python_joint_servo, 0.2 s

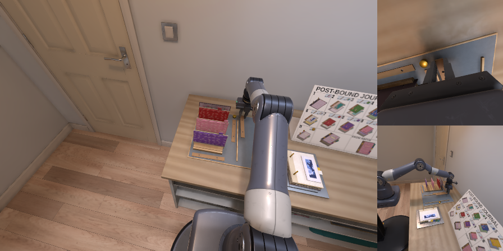R joints 0 75 32 0 73 -2, 721 3 36, 1 0 -100, 4 -100 0, 19. Torso joints 511. Base. Camera 17 171 731, 62 14 -77, 22 -97 0
arm.servo_j([-0.004, 1.315, 0.550, -0.003, 1.266, -0.031])
arm.gripper.move(0.019)
torso.move(0.511)
base.move(0.000, 0.000, 0.000)

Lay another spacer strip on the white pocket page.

arm.servo_j([0.016, 1.216, 0.660, -0.002, 1.257, -0.051])
arm.gripper.move(0.000)
